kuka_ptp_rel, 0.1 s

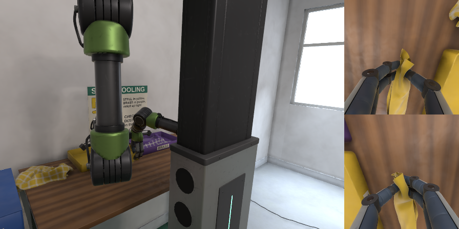R joints -27 -10 111 -21 -67 -147, 432 -82 906, 0 0 -100, -100 6 0, 0, tips 0 -7 145, 12 7 147, -12 7 147. L joints -21 -13 113 -16 -64 -154, 429 114 906, -1 0 -100, 100 4 -1, 0, tips 0 7 146, 12 -10 147, -12 -10 147. Torso joints 736. Base. Camera -429 453 1344, 73 -66 -21, -66 -75 4

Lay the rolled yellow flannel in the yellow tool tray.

R: PTP_REL {A1 0.28, A2 0.43, A3 0.54, A4 0.31, A5 -0.81, A6 -0.65}
L: PTP_REL {A1 -0.06, A2 0.10, A3 0.62, A4 -0.23, A5 -0.15, A6 -0.01}
